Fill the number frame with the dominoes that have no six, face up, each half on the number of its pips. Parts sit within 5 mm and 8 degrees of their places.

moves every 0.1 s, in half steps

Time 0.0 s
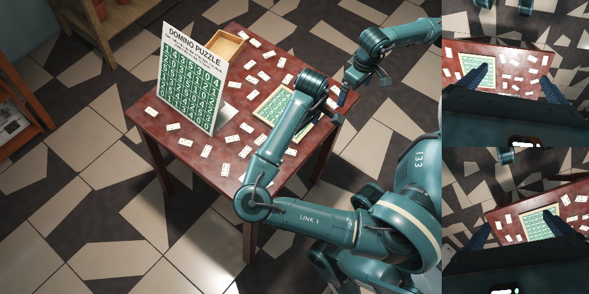C560 R597743440500600500427500432110e662710470 L550731396499600500427500432110e516706336

hold
B501501506
B505503520
B510506538
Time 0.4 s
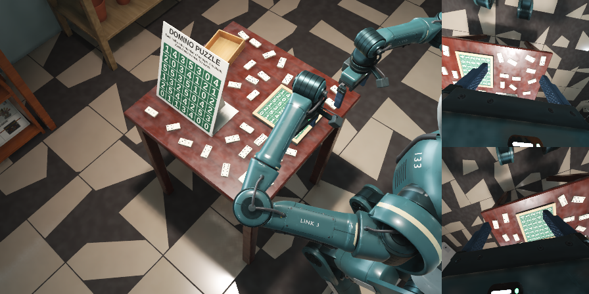C560 R593742438500600500429500429110e658710470 L547731393499600500429500429110e515706333

B514508553
B515509560
B515508558
B512507547
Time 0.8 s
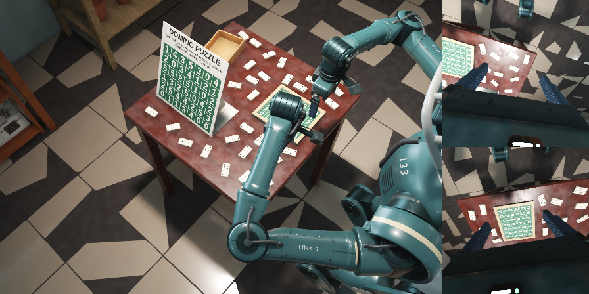C560 R573743432500600500440500420110e631710473 L535731380499600500440500420110e512706315

B508504531
hold
hold
hold
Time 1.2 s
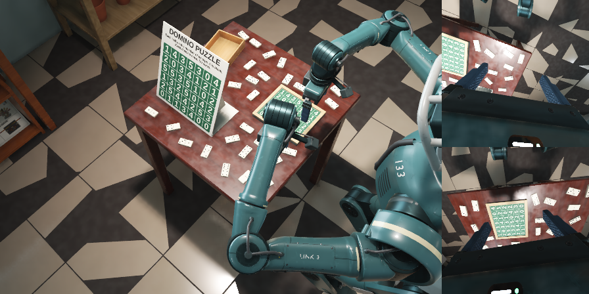C560 R567743429500600500445500417110e622710473 L531731375499600500445500417110e512706308

hold
hold
R468508497500512500460e481484492 Le500502500
R433516495500524500460e463464481
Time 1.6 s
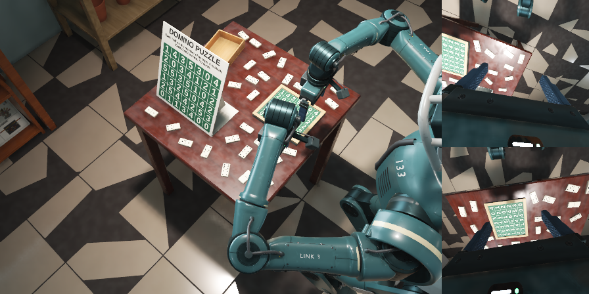C560 R562744428500600500440500420100e621709473 L531731375499600500445500417110e512706309

R403532494500534500460e442472468
R387546493500540500462e424496454
R381560492500542500500
R383568492500542502500
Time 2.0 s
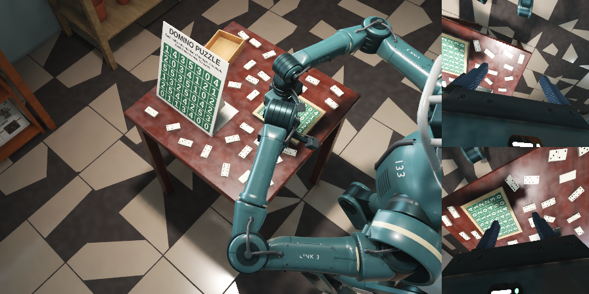C560 R539754427501600500420501440064e606706464 L531731375499600500445500417110e512707309

R385572492502542502500
R389576491502540502500
R401574492502536502500
R413570493502532502500
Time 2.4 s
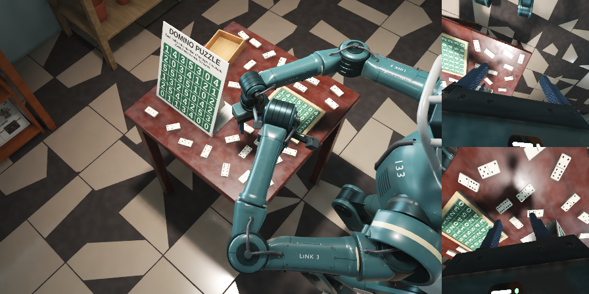C560 R517769426501600500407501464058e590713448 L531731375499600500445500417110e512706309

R423560495502526502500
R435554496502522502500
R454540496502516502500
R478520497500508502500
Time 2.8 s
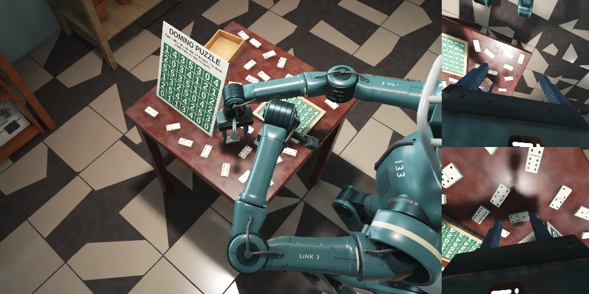C560 R505778425501600500403500478058e580717428 L531731375499600500445500417110e512706309

hold
hold
hold
hold
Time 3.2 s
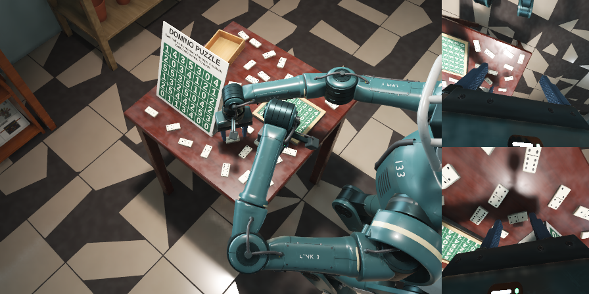C560 R505778425500600500403500478058e580718427 L531731375499600500445500417110e512707309

R500502500e500512498
Re501520496
Re499520494
Re500520492
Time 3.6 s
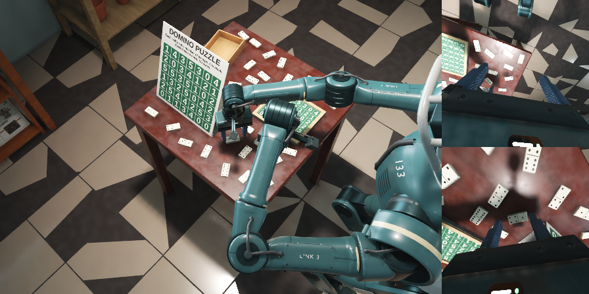C560 R505779425500600500403500478058e580721426 L531731375499600500445500417110e512706309

hold
Re500518492
R500500500e497520487
Re499522485
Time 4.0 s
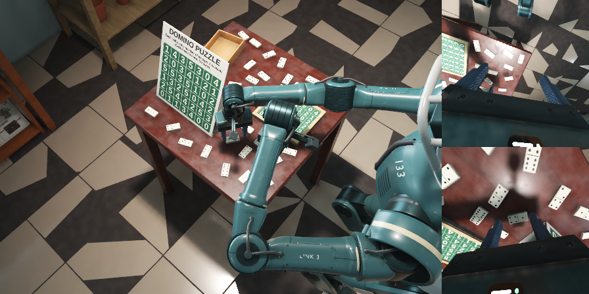C560 R505779425500600500403500478058e580725424 L531731375499600500445500417110e512707309

Re499516485
Re499516485
hold
R495512505
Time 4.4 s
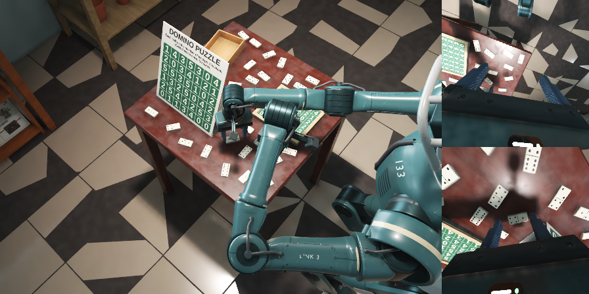C560 R505779425500600500402500478058e580728422 L531731375499600500445500417110e512707309

R489524514
R492530517502498498500e478446450
R498526510e485450456
R502522500e494476474
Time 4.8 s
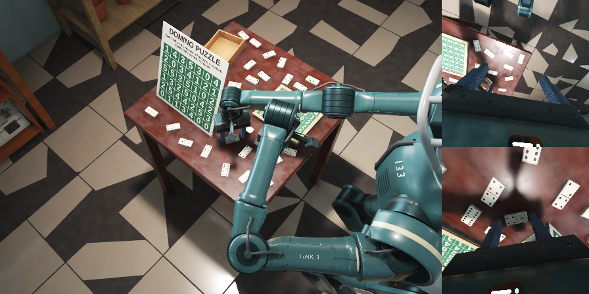C560 R504785428500600500403500477058e577719414 L531731375499600500445500417110e512707309

R501518496e502508498
R500512500500500502482e504526511
Re505520507
hold
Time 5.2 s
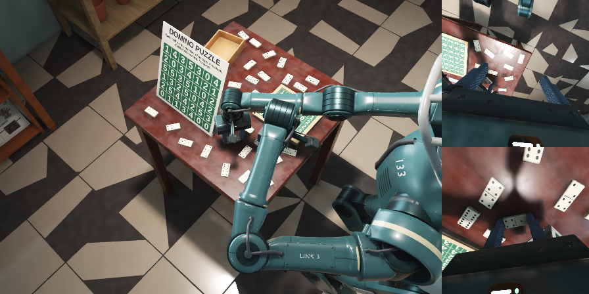C560 R504787428500600500403500477048e578722415 L531731375499600500445500417110e512706309

hold
hold
hold
R500496500500502500490
R498486502
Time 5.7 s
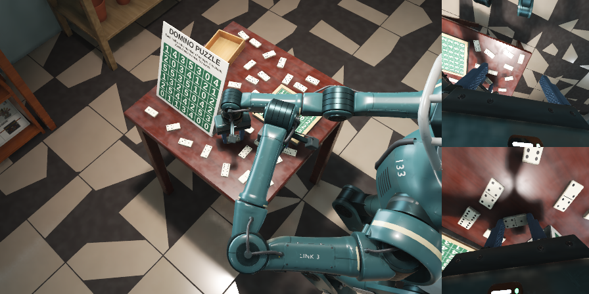C560 R504786428500600500403500478047e578722415 L531731375499600500445500417110e512706308

R498476500e503514513
R506472491e511546531
R522478486498496498500e529568543
R539482499498492500500e538572560
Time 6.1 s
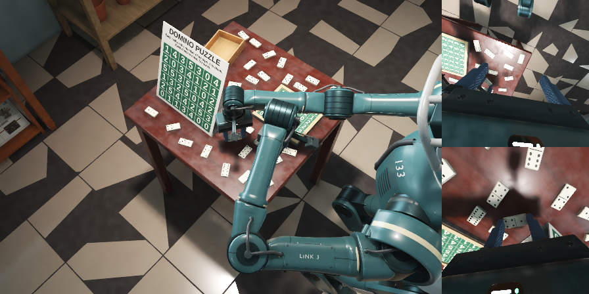C560 R506781426500600500403500476047e580730420 L531731375499600500445500417110e512706309

R552488514498488500500e546566568
R570490526498482500500e555556584
R587488532498478500500e568544597
R604488538500474498500e582528609
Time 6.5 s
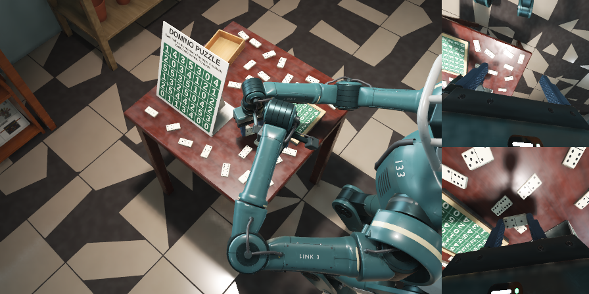C560 R522778431499600501407499463047e592742437 L531731375499600500445500417110e512706309

R615488542500470498500e592506617
R623490546498468498500e604482620
R628490549498468498500e613460616
R628492549498468498500e618444603
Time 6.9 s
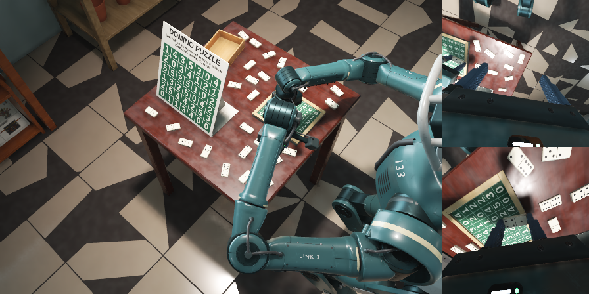C560 R549777440500600501418501442047e614740462 L531731375499600500445500417110e512706309

R629496548498468500500e625452582
R621500546496468499500
R598506537498474500500
R570508528500482500500
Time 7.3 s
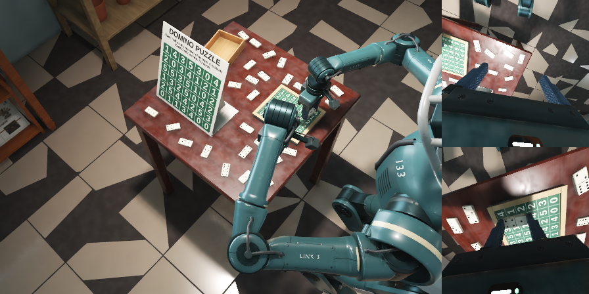C560 R572778448500600500432500427047e639733474 L531731375499600500445500417110e512707309

R533506516500490500500
hold
R500500502
hold
R500502502
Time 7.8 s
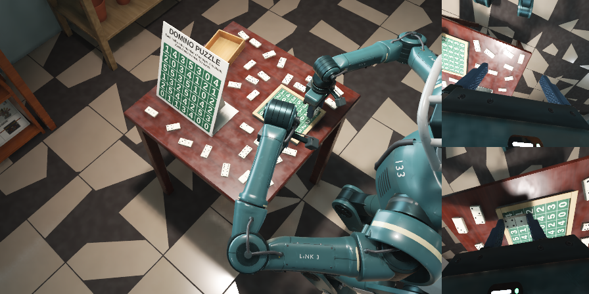C560 R575778449500600500434500425047e644733475 L531731375499600500445500417110e512707309

R502510500502500500500
R504518499502498500500
R502520498
R502518500
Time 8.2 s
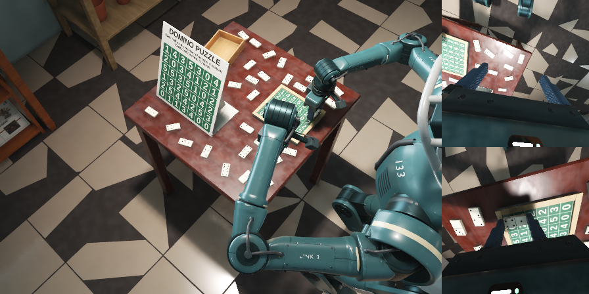C560 R575781449500600501435501424047e645734475 L531731375499600500445500417110e512707309

R504512501
R506506501
R504500499
R502500498500500500514
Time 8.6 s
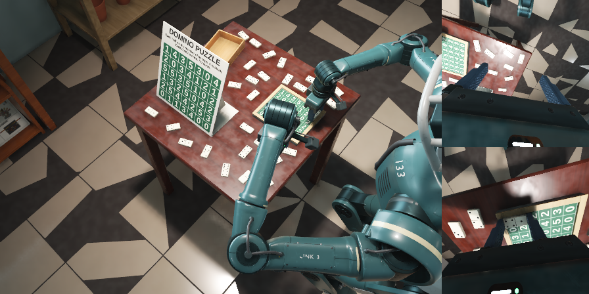C560 R576783449500600501435500424047e646734475 L531731375499600500445500417110e512706309

R502500500500500500511
hold
hold
R500498500
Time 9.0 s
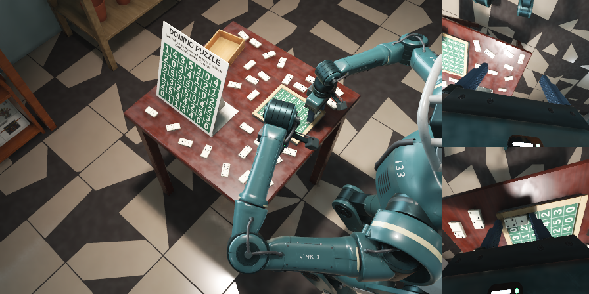C560 R576783449500600501435500424058e646734475 L531731375499600500445500417110e512707309

R500488500
R503476505500502500476
R519474525500506500500
R536478547500510500500
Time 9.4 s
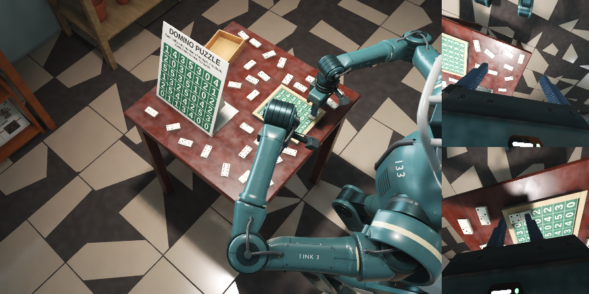C560 R579778452500600501433501426035e648732476 L531731375499600500445500417110e512707309

R554488568500514500500
R566496581500518500500
R571506586500520500500
R567514585500520500500
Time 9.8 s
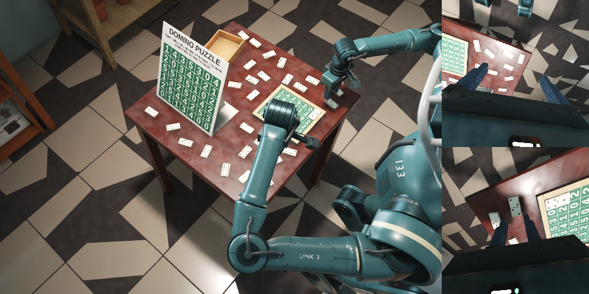C560 R593778469499600501424500435034e665726477 L531731375499600500445500417110e512707309

R554522570500516500500
R538524548500510500500
R521516525
hold
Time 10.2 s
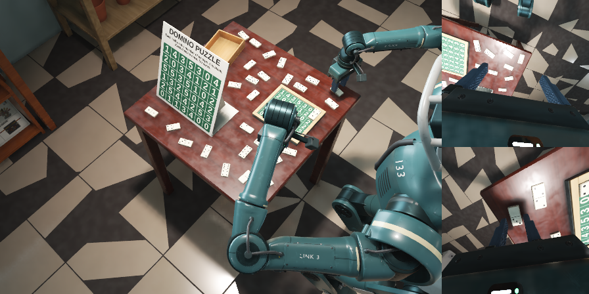C560 R600782478499600501420500440034e675722475 L531731375499600500445500417110e512707309

hold
R500502498
R500512498
R498522498500502500500
R498524498
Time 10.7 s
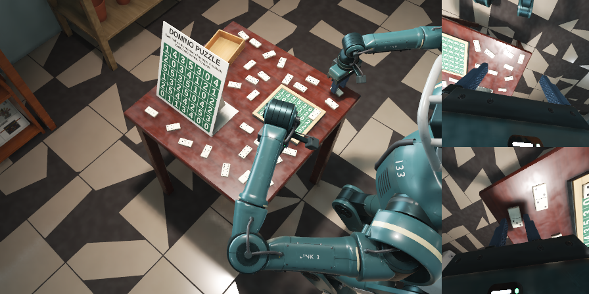C560 R600784477500600501420500441034e674723475 L531731375499600500445500417110e512707309

R500516500500500500482
R500508500
hold
hold
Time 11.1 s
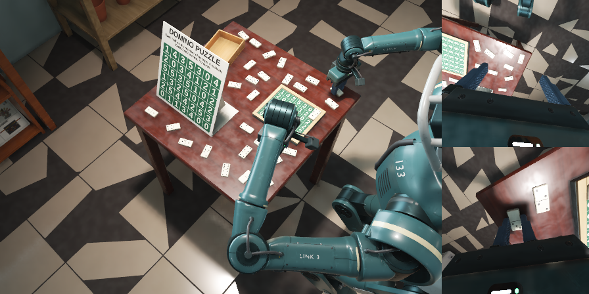C560 R600786477500600501420500441023e674724475 L531731375499600500445500417110e512706309

R500498500
R500488500
R496476499500500500490
R478468487500496500500
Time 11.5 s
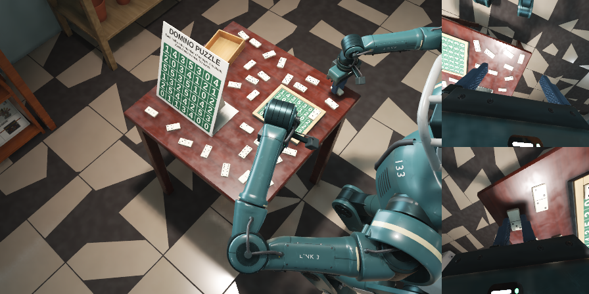C560 R599784477500600501420500441023e674723475 L531731375499600500445500417110e512707309

R456468469500490500500
R431472454500486500500
R416478444500482500500
R409486438500480500500
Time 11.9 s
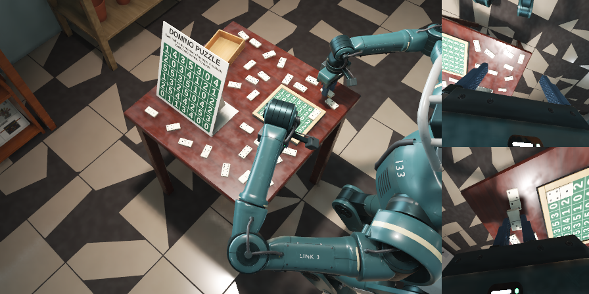C560 R586778469500600501426500433023e661728477 L531731375499600500445500417110e512706309

R413494439500482500500
R429504449500486500500
R449510464500488500500
R471508481
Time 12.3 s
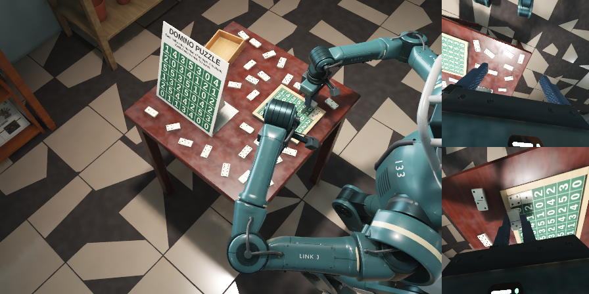C560 R571778458500600501434501425023e643732475 L531731375499600500445500417110e512706309

hold
hold
hold
hold
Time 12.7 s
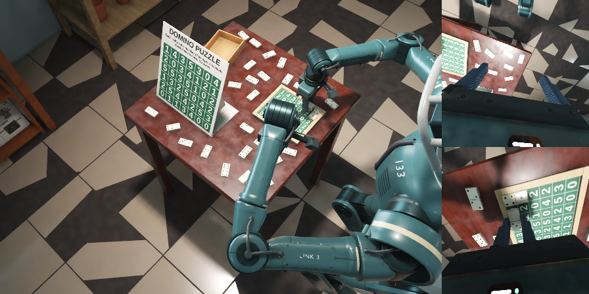C560 R570779458500600501434500425023e642733475 L531731375499600500445500417110e512706309

R500506500
R500512500
R500518500
R502520500
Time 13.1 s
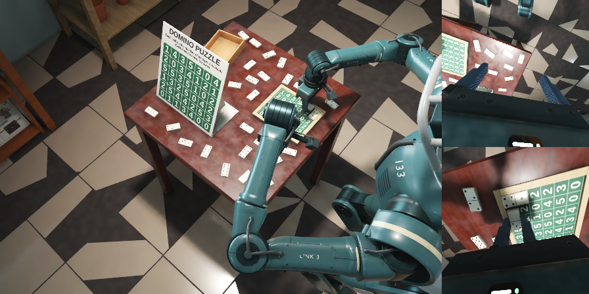C560 R570781458500600501434500425023e642734475 L531731375499600500445500417110e512707309

R506514499
R508506500
hold
R502500500500500500515
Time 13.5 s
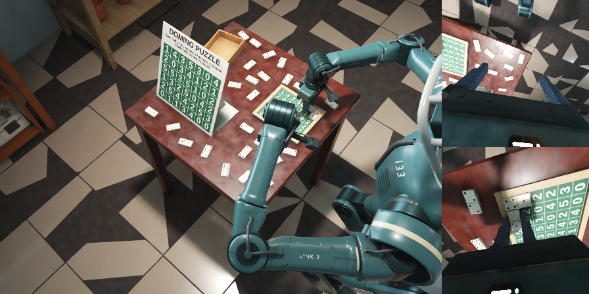C560 R571783458500600501434500425023e643734475 L531731375499600500445500417110e512707309

R502500500500500500511
hold
hold
R500498500
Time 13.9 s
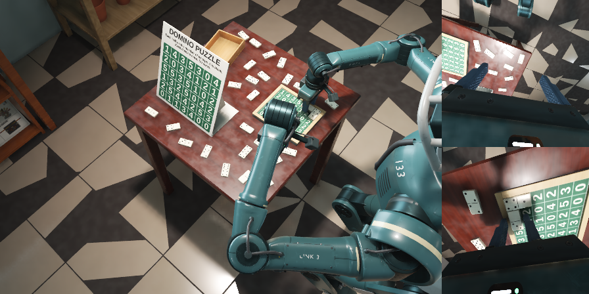C560 R571783458500600501434500425034e644734475 L531731375499600500445500417110e512707309

R500488500
R504478501
R523476507500506500500
R548484513500510500500
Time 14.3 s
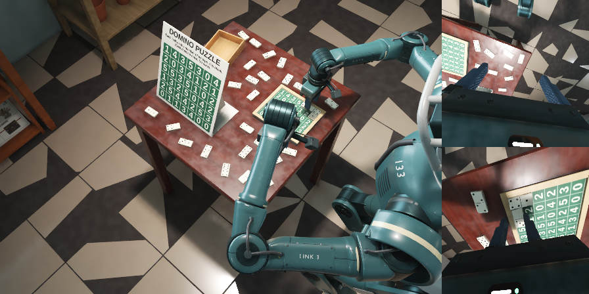C560 R574779458499600501432500426034e645732476 L531731375499600500445500417110e512707309

R574494519500514500500
R587504522500518500500
R577516522500516500500
R558524515500512500500
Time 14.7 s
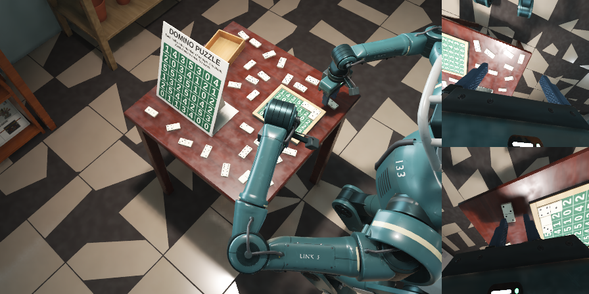C560 R591780462499600501425500434034e663728477 L531731375499600500445500417110e512707309

R531516507
R510506502
hold
hold
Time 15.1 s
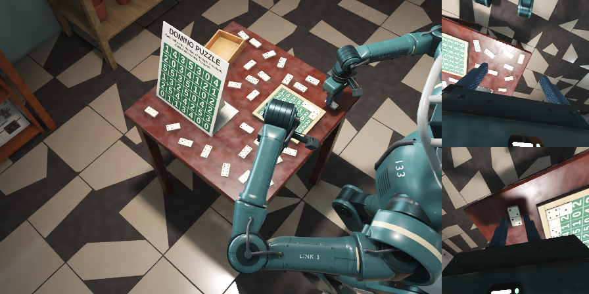C560 R593782463499600501423500436034e667727476 L531731375499600500445500417110e512707309

R500512500
R500524500
R502524500
R500516500500500498482
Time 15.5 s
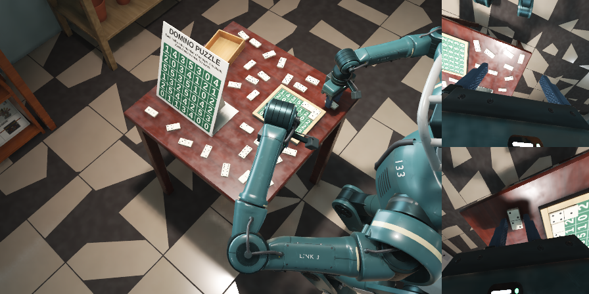C560 R593786463500600501423500436034e667728476 L531731375499600500445500417110e512707309

R500508500
hold
hold
R500496500
